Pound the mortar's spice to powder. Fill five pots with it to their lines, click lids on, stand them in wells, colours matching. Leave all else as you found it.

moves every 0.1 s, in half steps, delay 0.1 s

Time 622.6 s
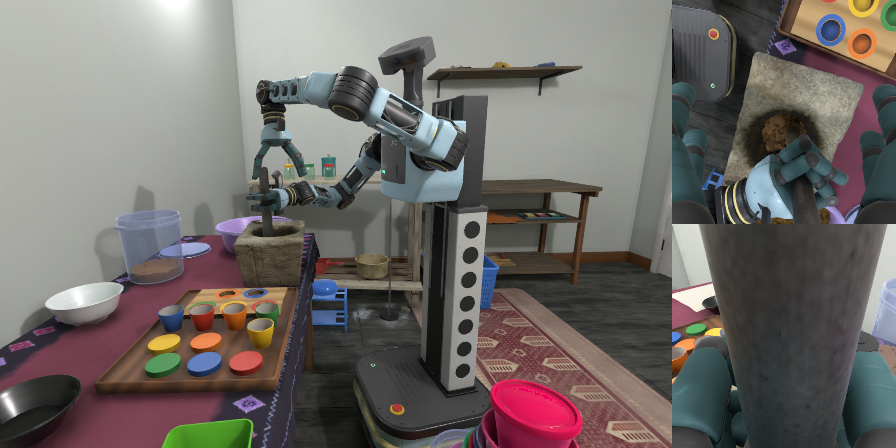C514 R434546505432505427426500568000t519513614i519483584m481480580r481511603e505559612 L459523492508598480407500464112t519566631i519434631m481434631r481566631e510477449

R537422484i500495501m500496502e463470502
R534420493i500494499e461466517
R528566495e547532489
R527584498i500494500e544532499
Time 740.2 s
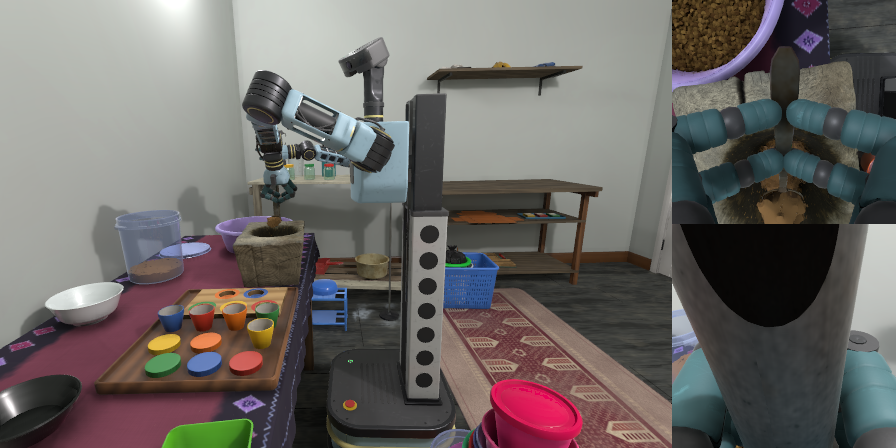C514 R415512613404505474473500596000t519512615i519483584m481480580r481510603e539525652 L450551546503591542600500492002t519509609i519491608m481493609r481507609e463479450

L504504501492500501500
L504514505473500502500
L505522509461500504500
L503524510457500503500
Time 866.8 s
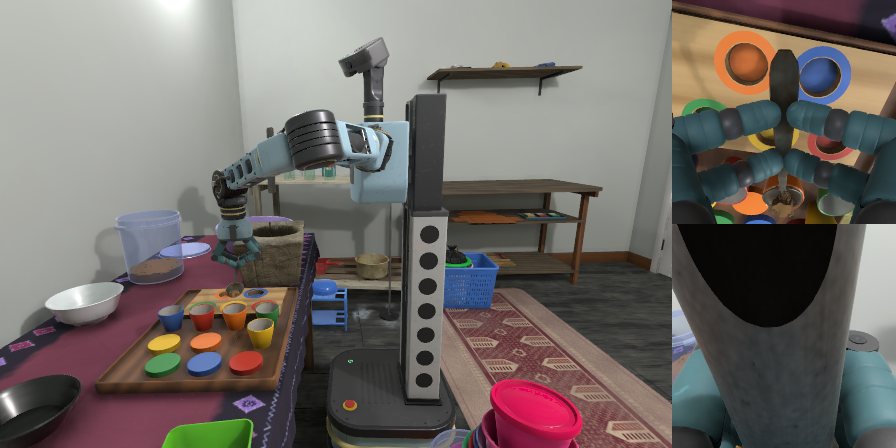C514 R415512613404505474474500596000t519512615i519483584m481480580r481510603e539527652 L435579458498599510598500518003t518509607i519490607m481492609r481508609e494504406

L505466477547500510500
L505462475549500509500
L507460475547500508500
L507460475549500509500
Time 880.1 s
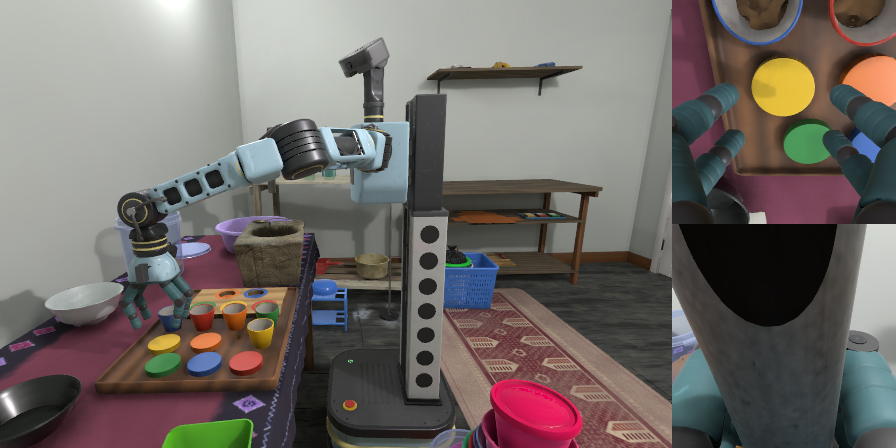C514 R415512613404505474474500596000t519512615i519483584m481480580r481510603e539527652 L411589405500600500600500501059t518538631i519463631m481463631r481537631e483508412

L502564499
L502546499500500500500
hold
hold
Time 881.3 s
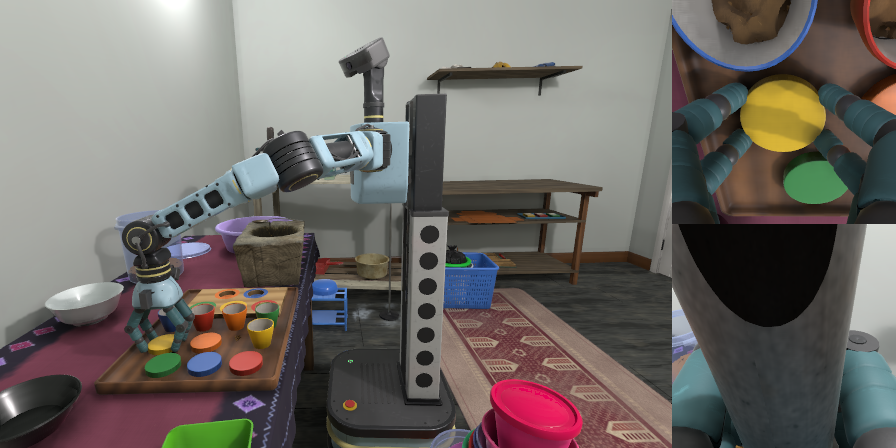C514 R415512613404505474474500596000t519512615i519483584m481480580r481510603e539527652 L410599405500600500600500501046t519530632i519469632m481468632r481530632e480512414

Lt500490497i500515496m500516496r500486496
Lt500491498
Li500514497m500514497
hold
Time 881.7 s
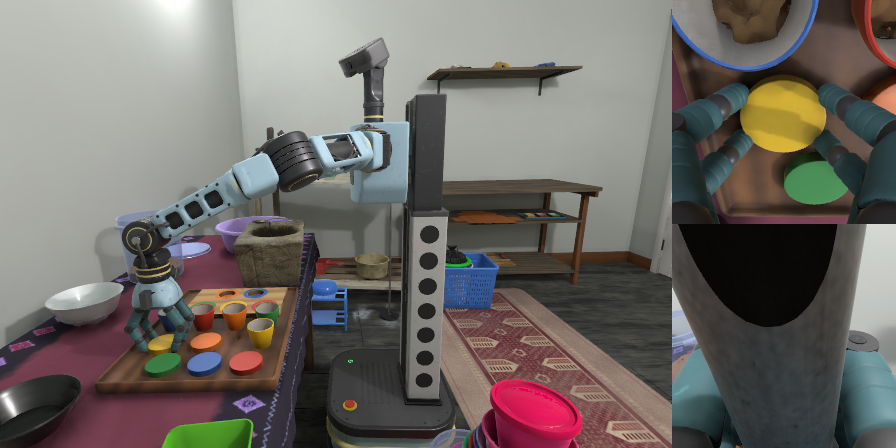C514 R415512613404505474474500596000t519512615i519483584m481480580r481510603e539527652 L410599405500600500600500501043t519529631i519470631m481470631r481529631e480512414

hold
hold
L503490497
L503470497
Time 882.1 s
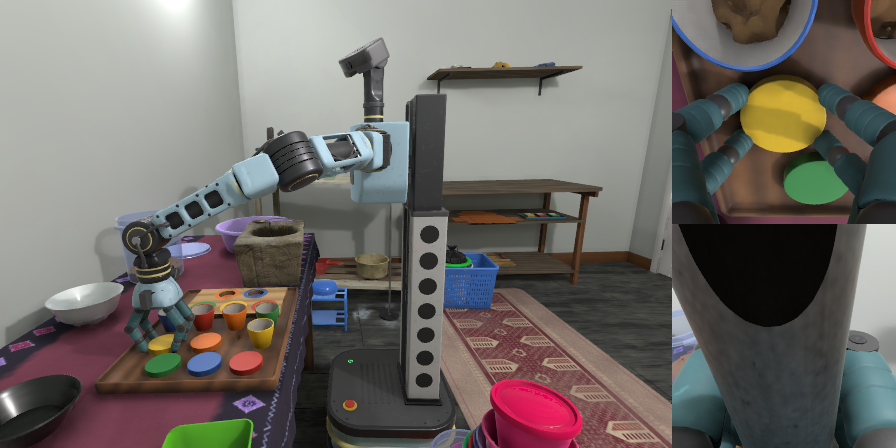C514 R415512613404505474474500596000t519512615i519483584m481480580r481510603e539527652 L410599405500600500600500501043t519529631i519470631m481470631r481529631e480512414

L504444499
L504416499
L521410500
L554422499
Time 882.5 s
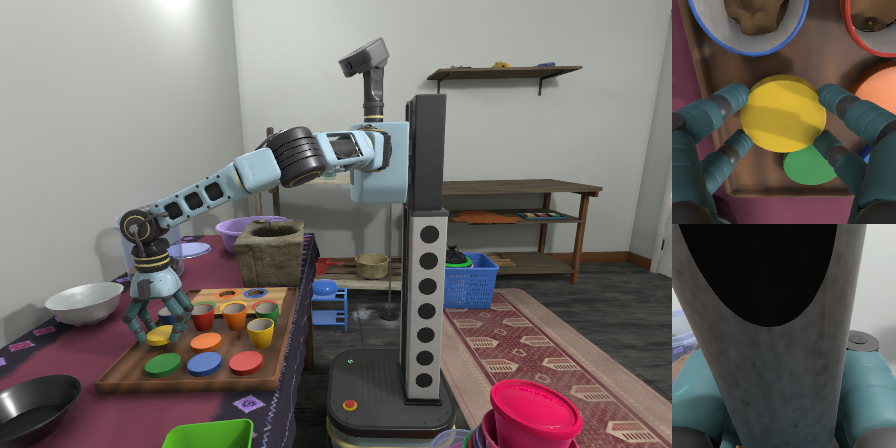C514 R415512613404505474474500596000t519512615i519483584m481480580r481510603e539527652 L411589405500600500600500501043t519529631i519470631m481470631r481529631e484508411

L590446498
L615468499
L626480499
L630488500
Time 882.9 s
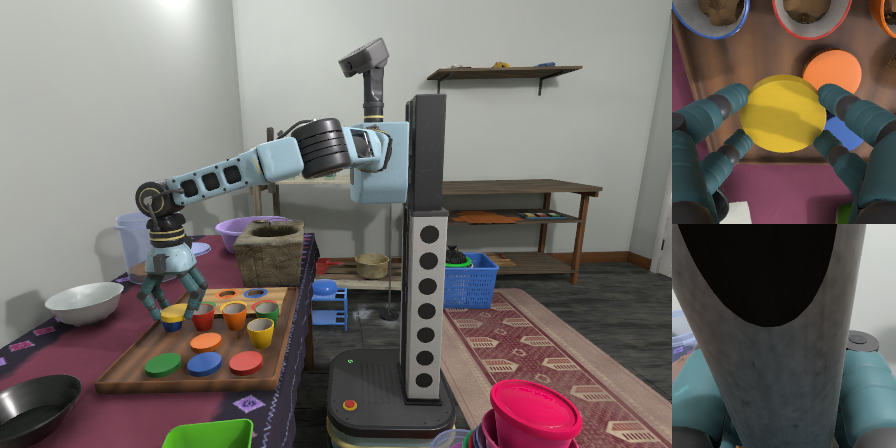C514 R415512613404505474474500596000t519512615i519483584m481480580r481510603e539527652 L424581405499600500600501501043t519529631i519470631m481470631r481529631e502507403

L630490500
L630490500e629540490
L628490501
L622492501
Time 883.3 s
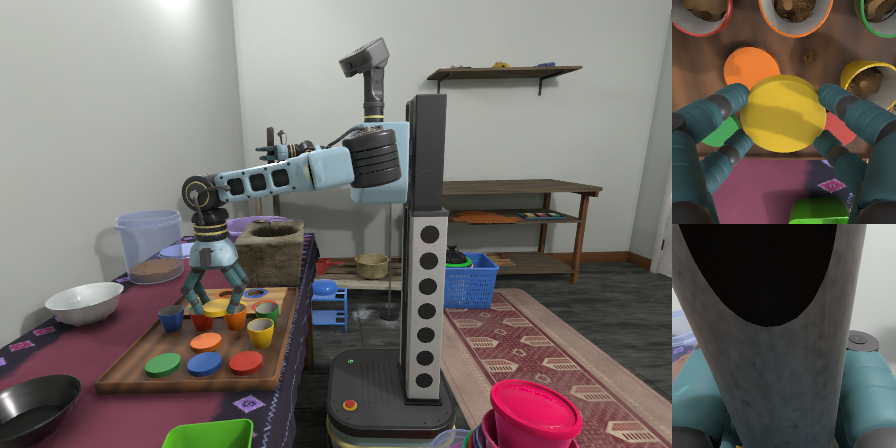C514 R415512613404505474474500596000t519512615i519483584m481480580r481510603e539527652 L445579405499600499600501501043t519529631i519470631m481470631r481529631e524514400

L599494502
hold
L529498499
hold
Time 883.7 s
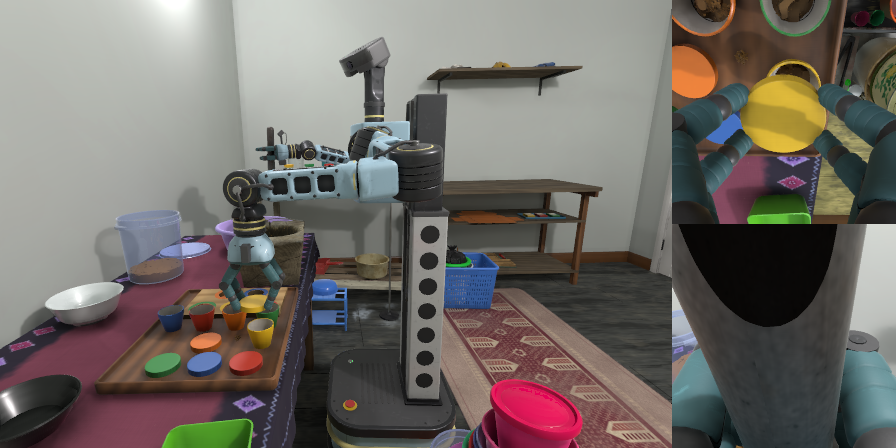C514 R416512613404505474474500596000t519512615i519483584m481480580r481510603e539526652 L459577406499600500600501501043t519529631i519470631m481470631r481529631e536517402

hold
hold
hold
L504500499
hold
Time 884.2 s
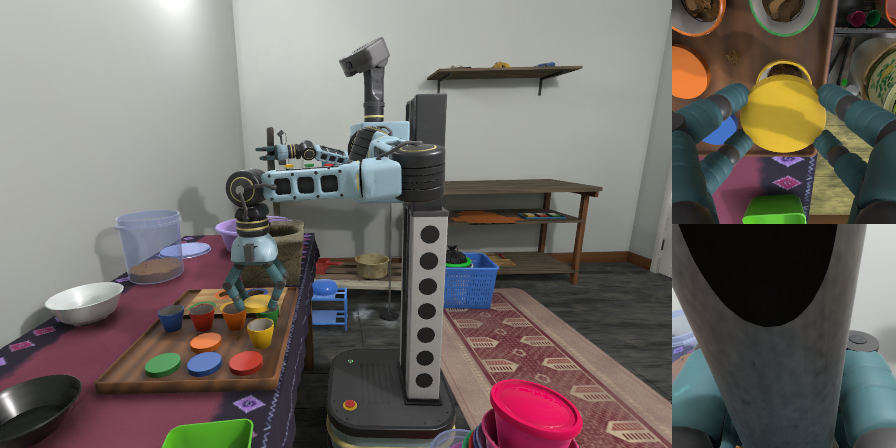C514 R415512613404505474474500596000t519512615i519483584m481480580r481510603e539526652 L460578406500600500600500501043t519529631i519470631m481470631r481529631e536517402

L504502499
hold
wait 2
L504526499
L502552499
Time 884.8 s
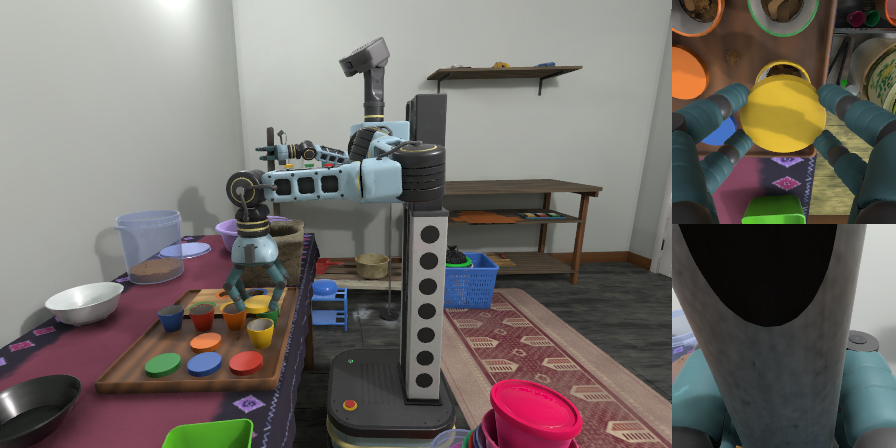C514 R415512613404505474474500596000t519512615i519483584m481480580r481510603e539526652 L460578406500600500600500501043t519529631i519470631m481470631r481529631e536517402

L502560499
L504548499e491502499
L504536499e496504499
L504528499
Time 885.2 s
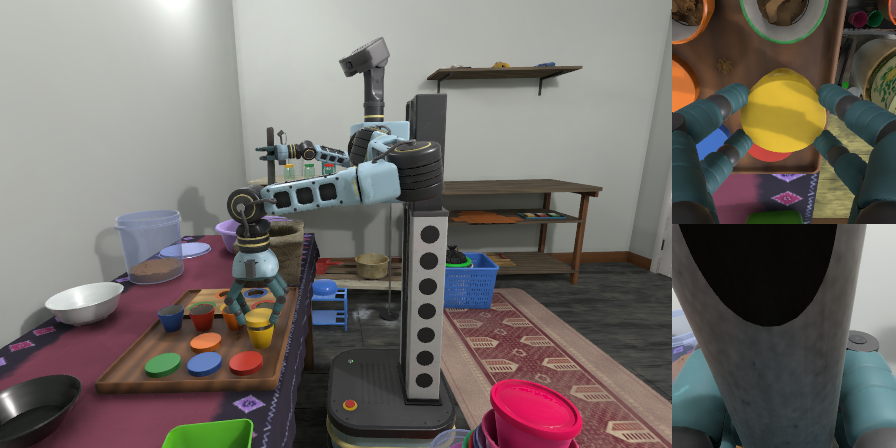C514 R415512613404505474474500596000t519512615i519483584m481480580r481510603e539527652 L460587406500600500600500501043t519529631i519470631m481470631r481529631e535517402

hold
hold
hold
L504502499
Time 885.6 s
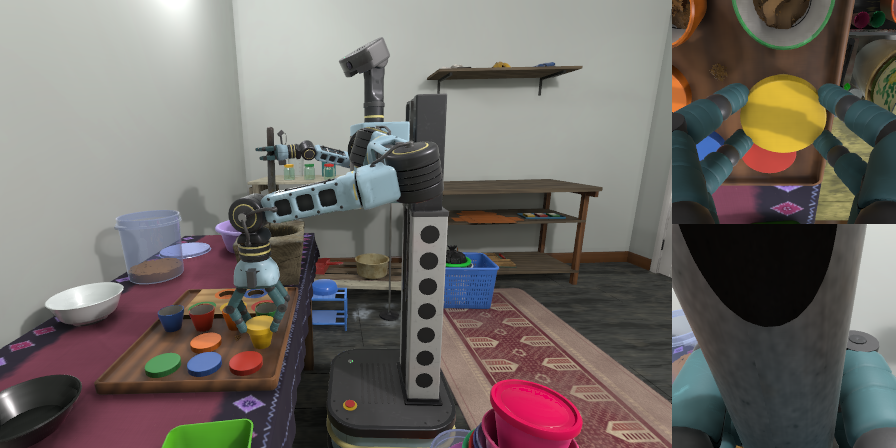C514 R415512613404505474474500596000t519512615i519483584m481480580r481510603e539527652 L460590406500600500600500501043t519529631i519470631m481470631r481529631e535517402

hold
hold
Lt500496500i500507499m500507499r500494499
Lt500501500i500501500m500501500r500501500
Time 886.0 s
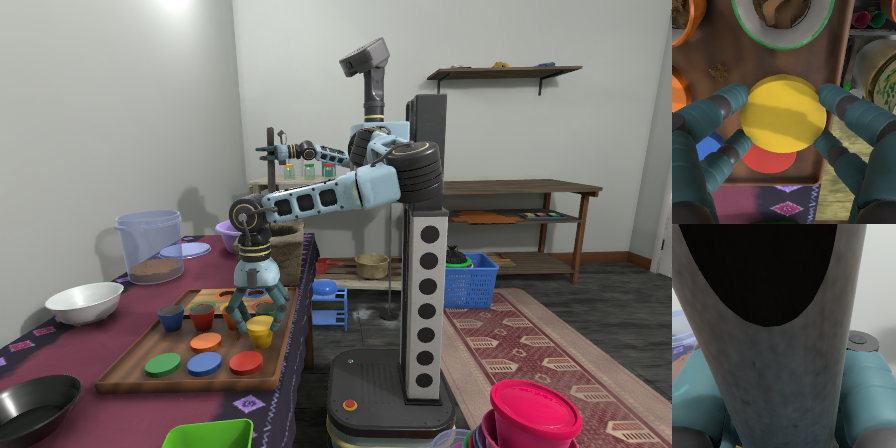C514 R415512613404505474474500596000t519512615i519483584m481480580r481510603e539527652 L460590406500600500600500501043t519529631i519470631m481470631r481529631e535517402

Lt500502500i500498500m500498500r500502500
Lt500504500i500496500m500496500r500504500
Lt500507500i500493500m500493500r500507500
Lt500507500i500492500m500493500r500507500
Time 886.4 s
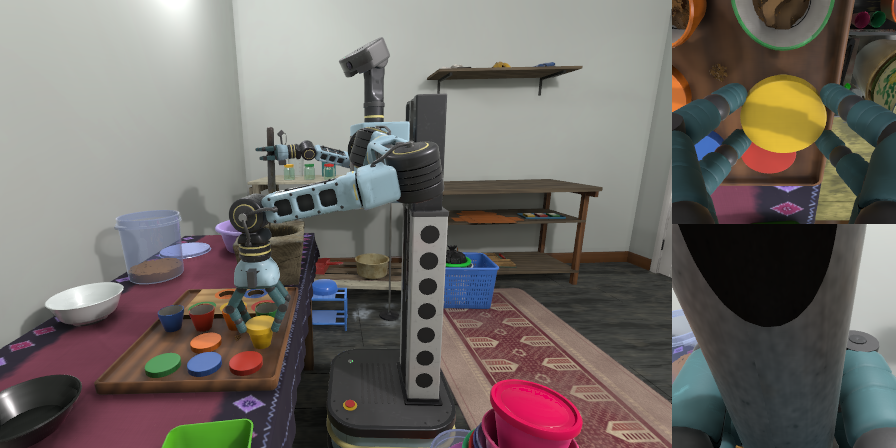C514 R415512613404505474474500596000t519512615i519483584m481480580r481510603e539527652 L460590406500600500600500501049t519532631i519467631m481467631r481532631e535517402

Li500496500m500495500r500505500
Lt500502500m500498500r500502500
hold
Lm500501500
L501484497
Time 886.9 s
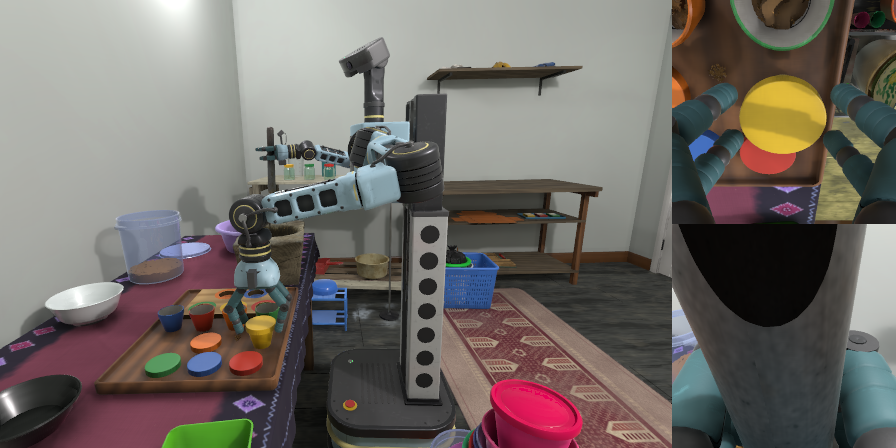C514 R415512613404505474474500596000t519512615i519483584m481480580r481510603e539527652 L460590406500600500600500501060t519538631i519462631m481462631r481538631e535517402

L498454494
L482442483
L454452462
L429474443
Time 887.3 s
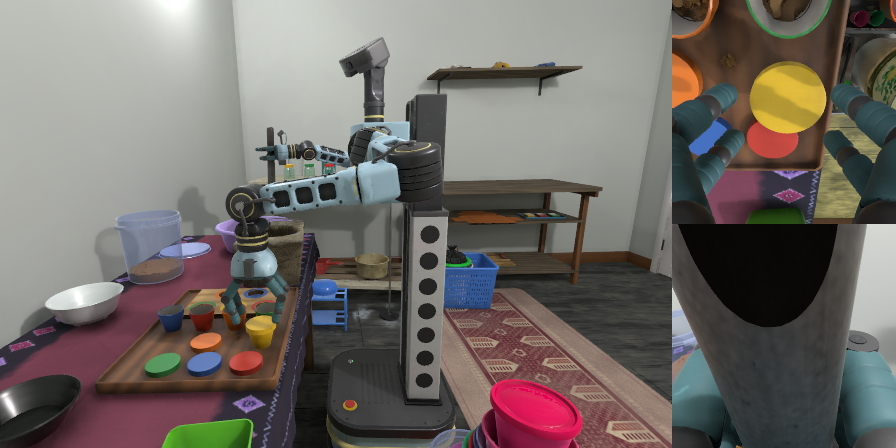C514 R416512613404505474474500596000t519512615i519483584m481480580r481510603e539527652 L457583404500600500600500501060t519538631i519462631m481462631r481538631e533516401

L415492431
L412500430
L417502432
L436500445
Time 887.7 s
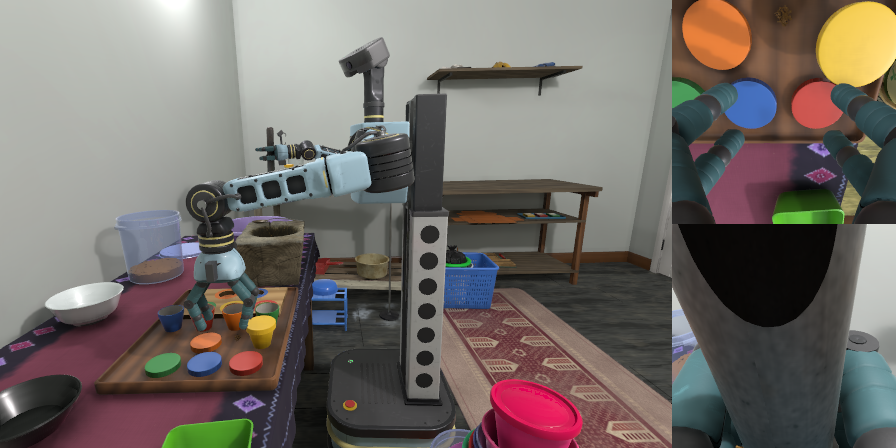C514 R415512613404505474474500596000t519512615i519483584m481480580r481510603e539527652 L443582393501600501600499501060t519538631i519462631m481462631r481538631e518511400

L462500466
hold
hold
hold
